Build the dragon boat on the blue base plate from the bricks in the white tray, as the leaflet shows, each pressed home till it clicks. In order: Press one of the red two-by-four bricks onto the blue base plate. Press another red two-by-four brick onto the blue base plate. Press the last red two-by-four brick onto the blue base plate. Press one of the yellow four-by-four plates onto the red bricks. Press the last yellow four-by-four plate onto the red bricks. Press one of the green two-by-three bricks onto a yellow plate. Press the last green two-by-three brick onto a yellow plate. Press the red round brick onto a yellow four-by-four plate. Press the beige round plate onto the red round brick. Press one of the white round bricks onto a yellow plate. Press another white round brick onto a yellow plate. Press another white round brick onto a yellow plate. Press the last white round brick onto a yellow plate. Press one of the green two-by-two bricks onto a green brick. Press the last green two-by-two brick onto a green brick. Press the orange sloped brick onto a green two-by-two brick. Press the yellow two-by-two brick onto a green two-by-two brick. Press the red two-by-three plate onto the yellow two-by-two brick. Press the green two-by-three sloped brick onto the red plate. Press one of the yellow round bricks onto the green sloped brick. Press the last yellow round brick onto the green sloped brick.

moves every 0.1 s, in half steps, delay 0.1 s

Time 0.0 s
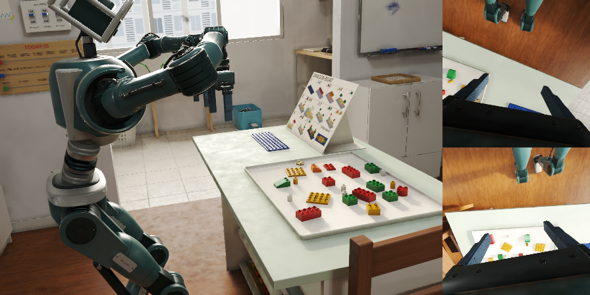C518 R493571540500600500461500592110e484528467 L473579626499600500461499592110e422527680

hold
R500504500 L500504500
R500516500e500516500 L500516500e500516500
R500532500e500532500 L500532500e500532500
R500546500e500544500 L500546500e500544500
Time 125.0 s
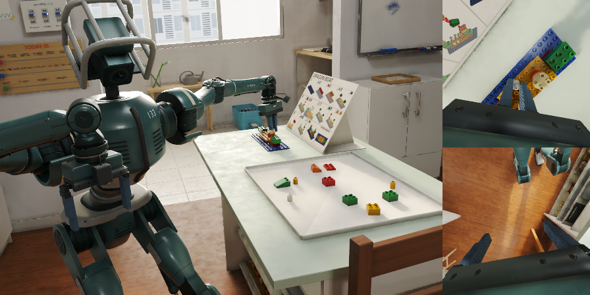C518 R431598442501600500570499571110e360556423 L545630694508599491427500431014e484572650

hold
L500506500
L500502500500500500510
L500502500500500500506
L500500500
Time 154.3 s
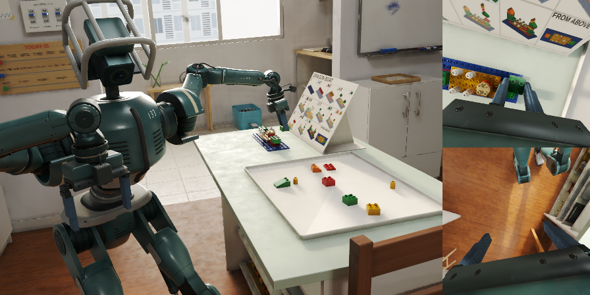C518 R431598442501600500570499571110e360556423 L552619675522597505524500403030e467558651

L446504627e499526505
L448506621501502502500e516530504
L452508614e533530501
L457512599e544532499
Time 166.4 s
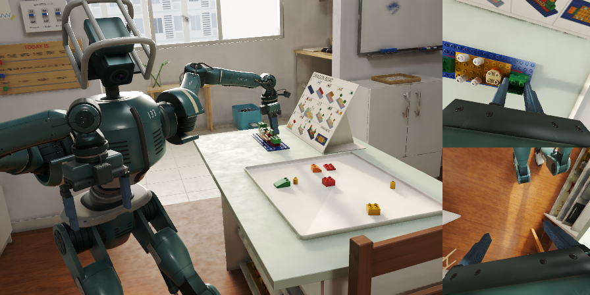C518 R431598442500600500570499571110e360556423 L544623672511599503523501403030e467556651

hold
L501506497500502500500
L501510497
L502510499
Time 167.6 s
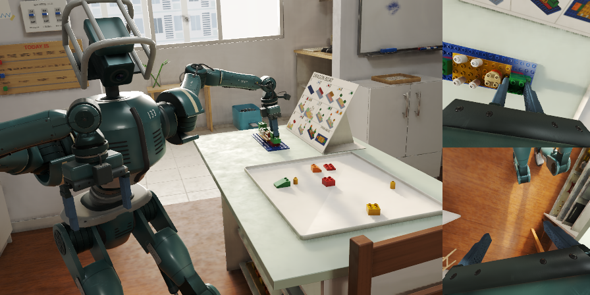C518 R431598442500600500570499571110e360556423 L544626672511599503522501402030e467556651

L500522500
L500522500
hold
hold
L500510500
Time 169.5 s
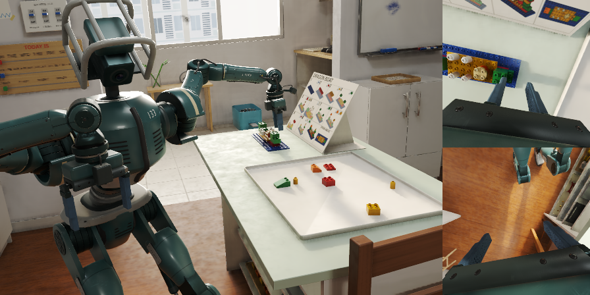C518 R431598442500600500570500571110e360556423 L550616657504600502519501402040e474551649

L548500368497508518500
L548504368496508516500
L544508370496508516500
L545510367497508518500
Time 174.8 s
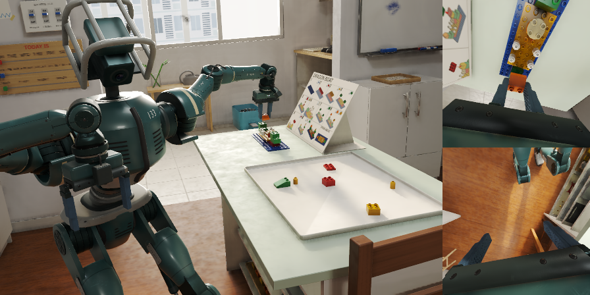C518 R431598442500600500570499571110e360556423 L535616713492597523404499473031e484561649

L497514518
hold
hold
hold
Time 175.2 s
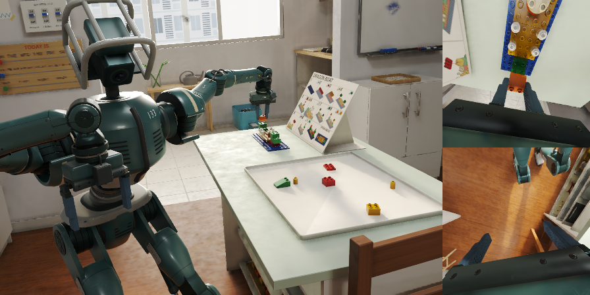C518 R431598442500600500570499571110e360556423 L534618716494597524403499478031e485563649

L500506500
L500512500500502500500
L500512500
L500506500
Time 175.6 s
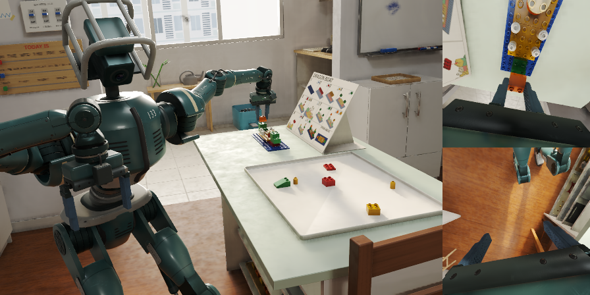C518 R431598442500600500570500571110e360556423 L534620716494597524402499478031e485564649

L500502500
L500502500
hold
L502502499
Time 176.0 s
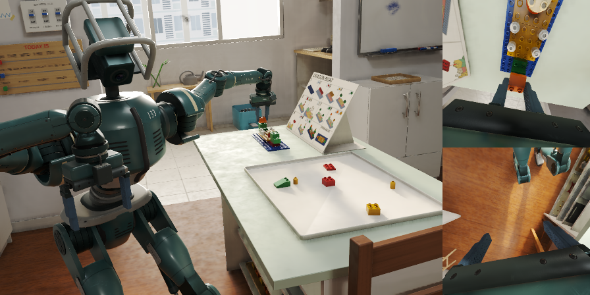C518 R431598442500600500570500571110e360556423 L534621716494597524402499478031e485564649

L502504499
L500506500
L498514501
L498522501
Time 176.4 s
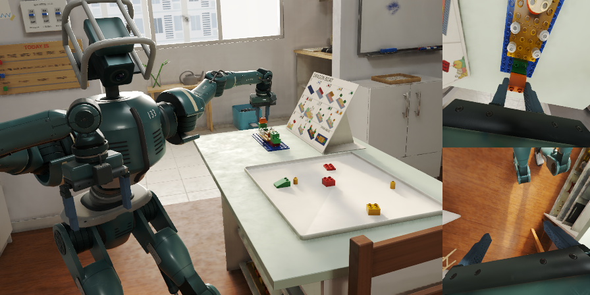C518 R431598442500600500570499571110e360556423 L534621716494597524402499478031e485565649

L498520501
hold
L500516500
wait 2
L500508500
L500502500499500503510
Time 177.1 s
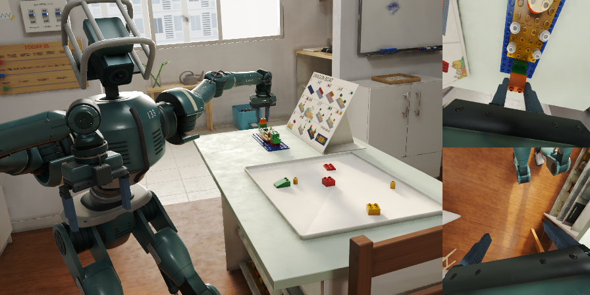C518 R431598442501600500570499571110e360556423 L534622716495597524402500478031e485565649

L500500500498500501506
hold
L500498500500500500500
L500500500
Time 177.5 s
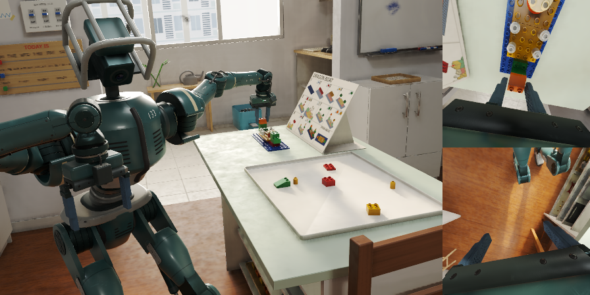C518 R431598442500600500570499571110e360556423 L534622716494597524402499478037e485565649

hold
hold
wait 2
L502478492
L506458480
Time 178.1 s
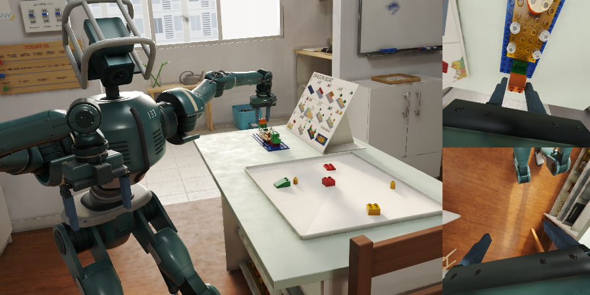C518 R431598442500600500570500571110e360556423 L534621716494597524402499478037e485564649

L518456445497502499500
L528468408495504499503
L536480382492506498500e460460499
L539486373492506498500e470470497
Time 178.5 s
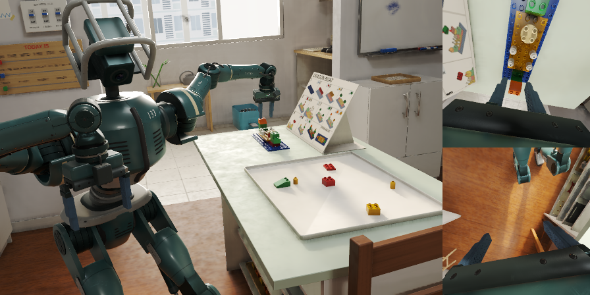C518 R431598442500600500570500571110e360556423 L538613702495597522402499480040e480557649

L542492369493506500500e484478496
L540496370493506500500
L541500367492506498500
L541500367490506499500
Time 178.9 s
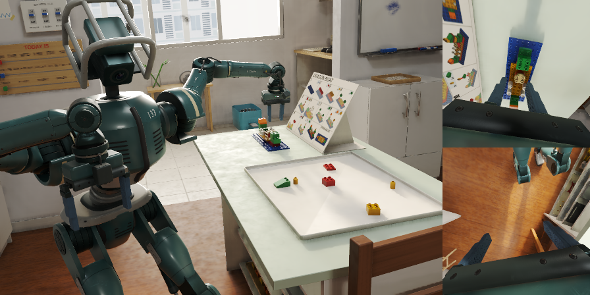C518 R431598442500600500570500571110e360555423 L547612675496598518401499485040e476551648

L541502367490506499500
L541504364493506500500
L539504368493506500500e541508491
L541504367490506499500e549518491
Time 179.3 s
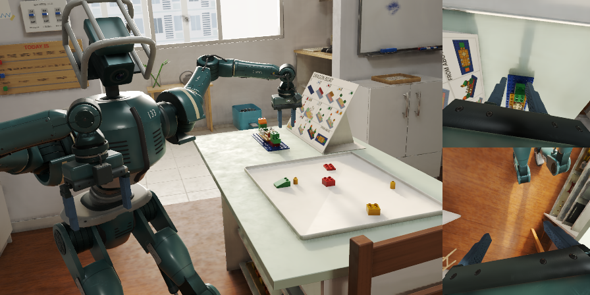C518 R431598442500600500570500571110e360555423 L555612648498599514401499489040e481549646

L542504369490506499500e555520487
L540506370493506500500e564522482
L539508368493506500500e569530479
L539508368493506500500e575538473
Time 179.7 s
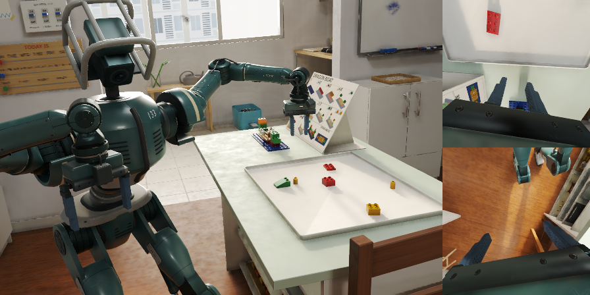C518 R431598442500600500570500571110e360556423 L563613620498600508400499493040e492553643

L540508370493506500500e581552467
L539510373493506500500
L540510370492506498500
L540512370493506500500
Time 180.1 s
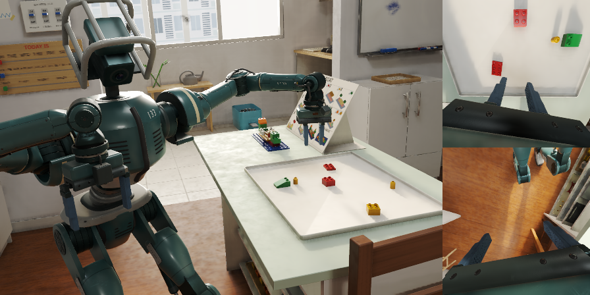C518 R431598442500600500570500571110e360555423 L571615593499600503400499498040e509563636

L538512371493506500500
L538514371493506500500
L538514371493508500500
L538514371495508499500e553540388
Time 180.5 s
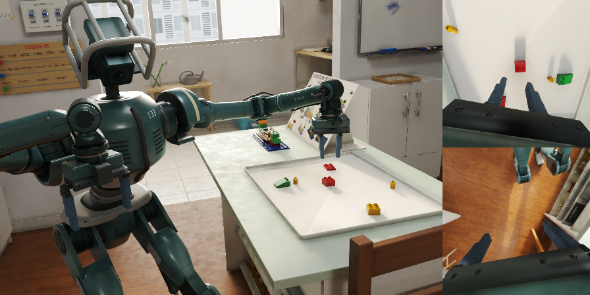C518 R431598442500600500570500571110e360556423 L581619562498600497400498503040e530588612

L538516371495506499500e543518390
L540518370493506497500e536506386
L540522370492506498500
L539524373493506500500
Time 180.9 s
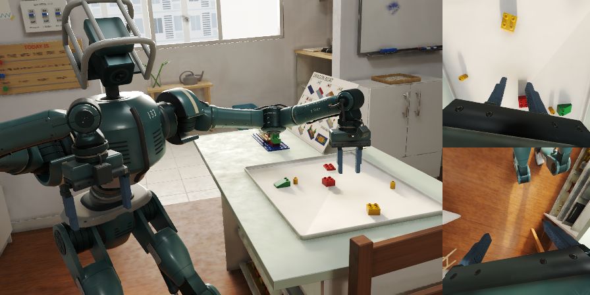C518 R431598442500600500570500571110e360556423 L588622538498600494400499507040e536590594

L535528385495506499500
L532530399495506499500
L524530429
L515528456496502498500
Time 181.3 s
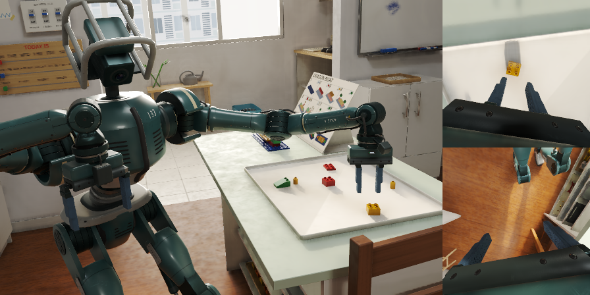C518 R431598442500600500570500571110e360556423 L594628513497599490401498511040e538587564

L509518480
L505508497
hold
hold
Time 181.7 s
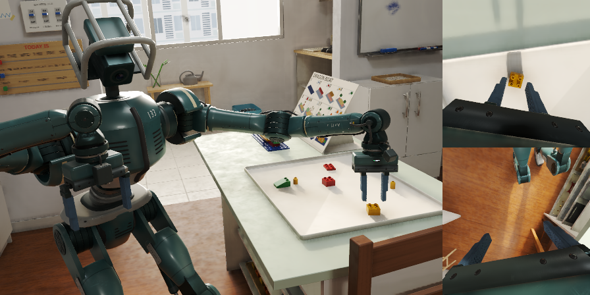C518 R431598442500600500570500571110e360556423 L595630511498599489401499511040e537587562

L500500500
hold
L500506500
L500516500
L500526500
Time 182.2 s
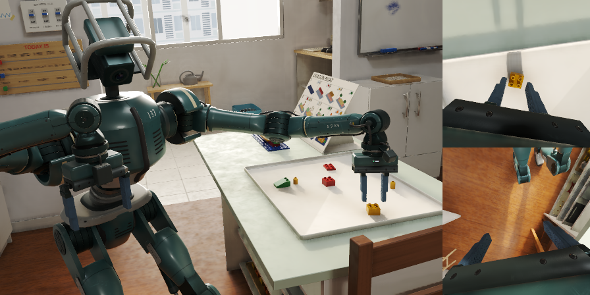C518 R431598442500600500570499571110e360556423 L595631511498599489401499511040e537587562

L500530500
L500530500
L500524500
L500514500
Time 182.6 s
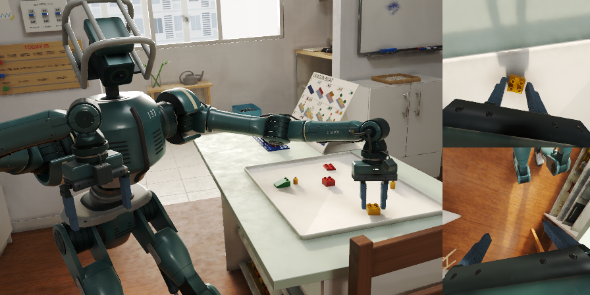C518 R431598442500600500570499571110e360556423 L595637511498599489401499511040e537590562

L500506500
hold
L500500500500500500460
hold
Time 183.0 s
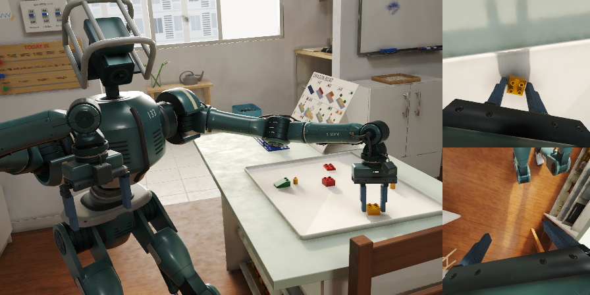C518 R431598442500600500570499571110e360556423 L595639511498599489401499511037e537591562

hold
hold
hold
hold
L498478508
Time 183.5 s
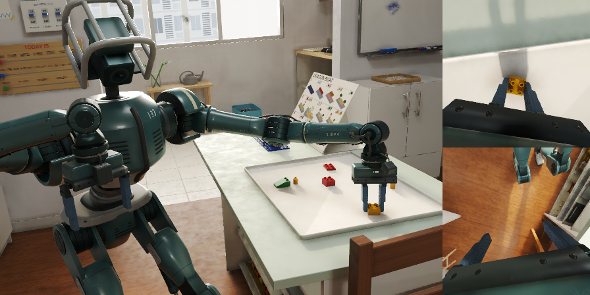C518 R431598442500600500570499571110e360556423 L595638511498599489401499511031e537591562

L494456520
L485448552500496500500
L472454585500494500500
L464464614499494503500
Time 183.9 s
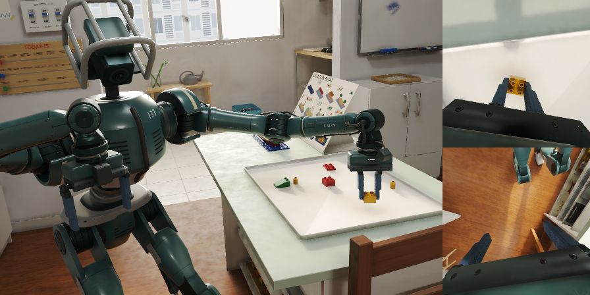C518 R431598442500600500570499571110e360556423 L593630518499599489400500510031e538590569

L460470623499494503500
L458474627501492502500e473500629
L456478628501492502500
L458480627499492503500
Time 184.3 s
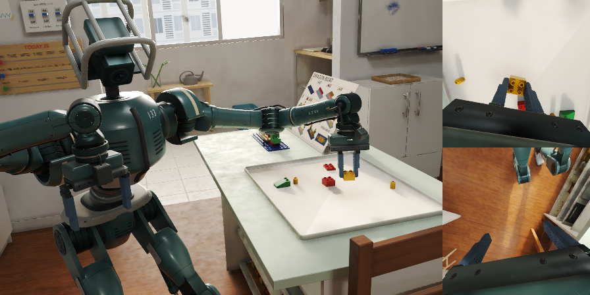C518 R431598442500600500570499571110e360556423 L585624544500599489400500505031e535591597

L458482631499492503500
L457484629499492503500
L459486628501492502500
L459486628500492500500
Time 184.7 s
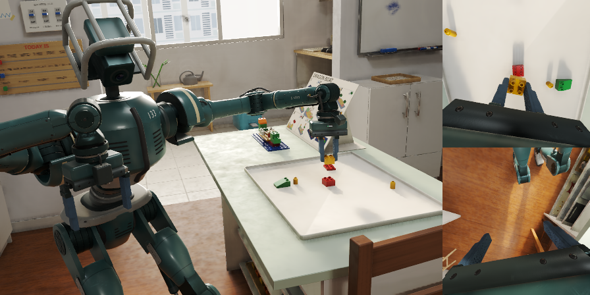C518 R431598442500600500570499571110e360556423 L575620574500599489400499498030e519574629

L457488629500492500500e405390567
L457488629498492501500
L459490628498492501500
L461492627501492502500
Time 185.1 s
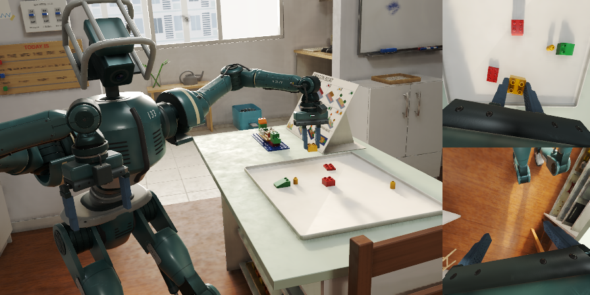C518 R431598442500600500570499571110e360556423 L567617601500599488400499493030e499555641

L459494628503492501500
L458494631501492502500
L460494630500492500500
L459496628500492500500e443500518
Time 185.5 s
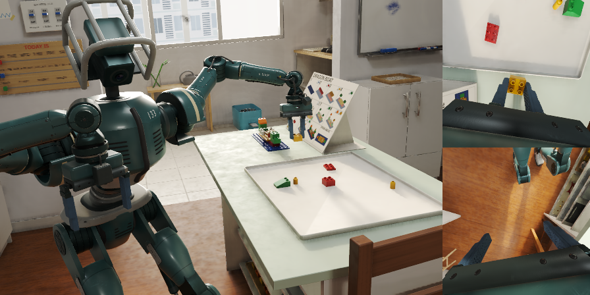C518 R431598442500600500570499571110e360556423 L558616628501599488401499487030e484549645

L457498629503492501500
L459500628501494502500
L461502627501494502500
L463506616502492499500
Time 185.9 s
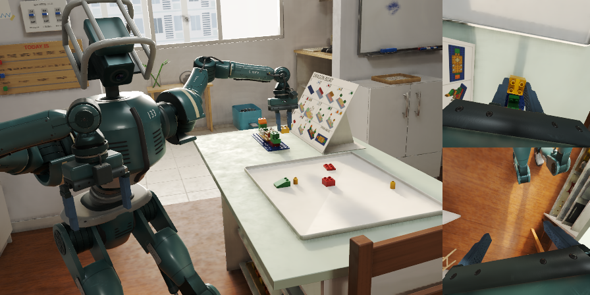C518 R431598442500600500570499571110e360556423 L549615655501599488402499482030e476551648

L467510600502494499500
L475514574503496501500
L485518544501498502500
L494514520
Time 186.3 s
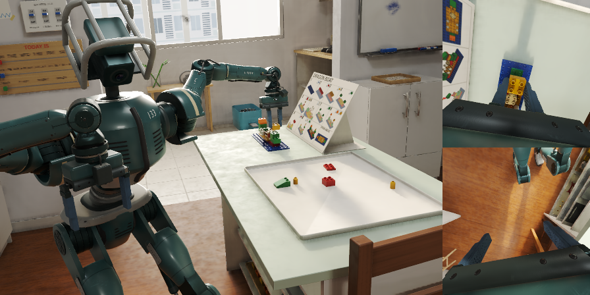C518 R431598442500600500570499571110e360556423 L544618671501599488402499478030e474554649

hold
hold
L502500499
hold
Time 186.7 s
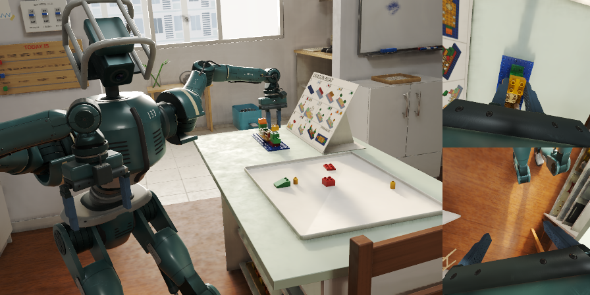C518 R431598442500600500570499571110e360556423 L544619672501599488402499478030e475554649

L502506499
L502510499
L502510499
L502506499
L500504500500498500500
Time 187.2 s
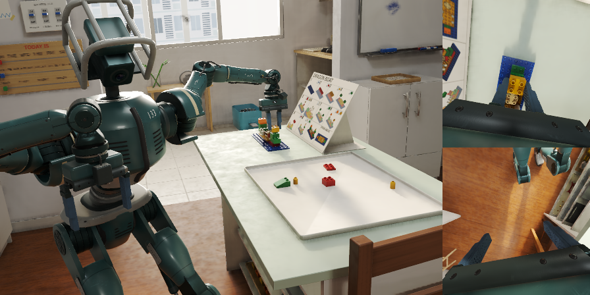C518 R431598442500600500570500571110e360556423 L544620672501599488402499478030e475555649

hold
L500502500
hold
L499504498
L499506498
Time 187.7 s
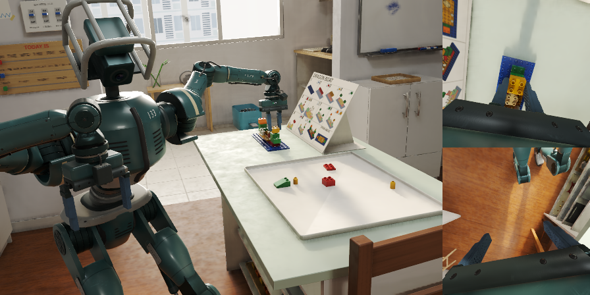C518 R431598442500600500570499571110e360556423 L544621672502599488403499478030e475555649

L500514500
L500524500
L500524500
hold
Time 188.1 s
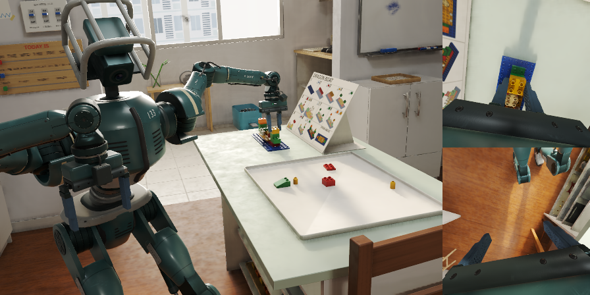C518 R431598442501600500570499571110e360556423 L544622672502599488403500477030e475555650

hold
L500510500
L500502500498502501510
L500502500500500500506
L500500500500500500500
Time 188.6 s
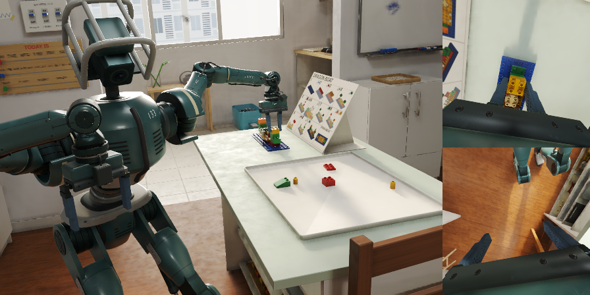C518 R431598442500600500570500571110e360556423 L544622672502599488402499478039e475555650

hold
hold
hold
L504476495
L509454485503500501504
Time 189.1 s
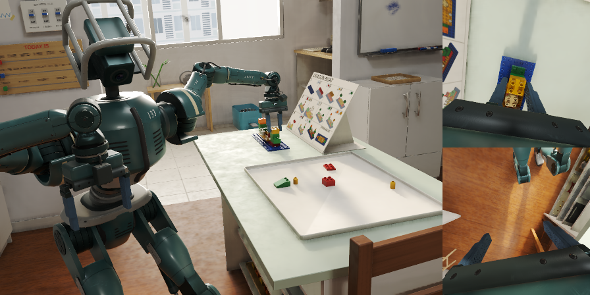C518 R431598442500600500570500571110e360556423 L544622672502599488402499478036e475555649

L526450454503502501500e509480492
L545462421503506501500e522482489
L561480397505508501500e538484486
L567496387505508501500e552490485
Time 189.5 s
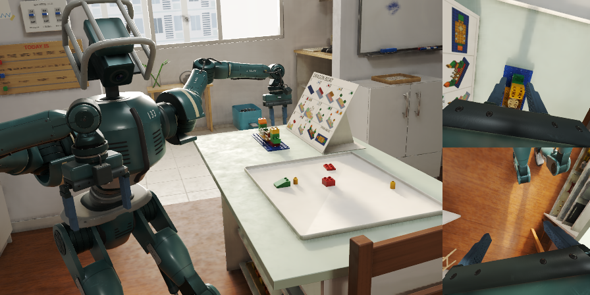C518 R431598442500600500570500571110e360556423 L550613663502599489402499480040e477551648

L568508386505506501500
L568514386505506501500
L567520384505508501500
L567524387504508500500
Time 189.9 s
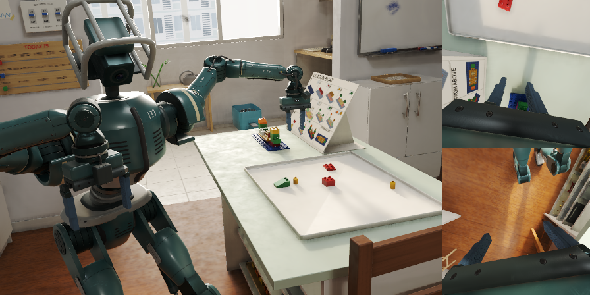C518 R431598442500600500570500571110e360556423 L564614639500600494401499485040e489550644

L567530387504508500500
L564536390504506500500
L559544401504506500500
L550546418504506500500
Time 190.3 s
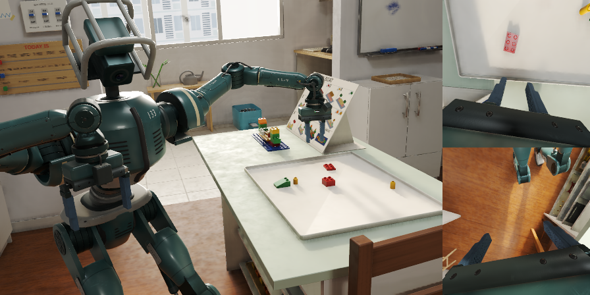C518 R431598442500600500570500571110e360556423 L578620615499600498400499490040e506558637

L534544444
L518538468
L509520488
hold
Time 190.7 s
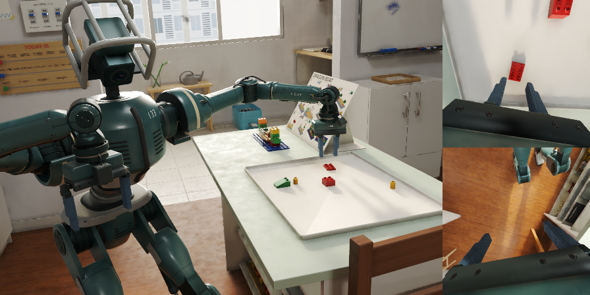C518 R431598442500600500570500571110e360556423 L585630602499600501400499493040e517570631

L500500500
hold
L500502500
L500512500502502499500
L500522500
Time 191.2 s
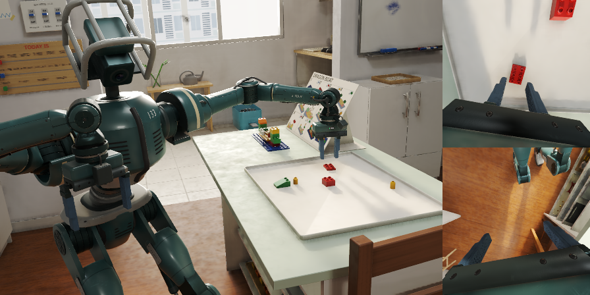C518 R431598442500600500570499571110e360556423 L585631602499600501400499493040e517571631

L500530500
L500534500
L500530500
L500520500
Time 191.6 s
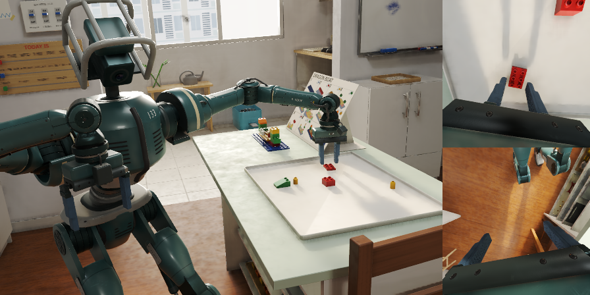C518 R431598442500600500570499571110e360556423 L585637602499600501400499494040e517572630

L500512500
L500504500
hold
L500498500500500500460
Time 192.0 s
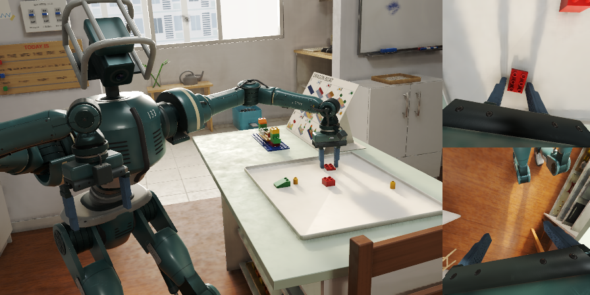C518 R431598442500600500570500571110e360556423 L585639602499600501400499494040e518572630

hold
hold
hold
hold
